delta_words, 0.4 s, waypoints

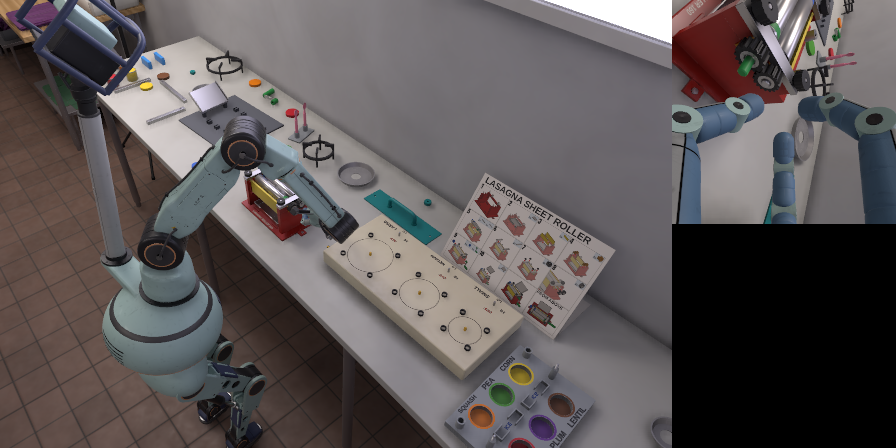R -78 1086 1229, -36 42 83, 59 -59 55, 29, tips 0 -26 145, 18 10 145, -18 10 144. Base. Camera 1250, 0 69 72, 100 0 0

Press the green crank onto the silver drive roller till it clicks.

R right 40 away 10 tipnear 20 cw 17 tipleft 18 open 11t500497501i507503502m494504502 B500500500
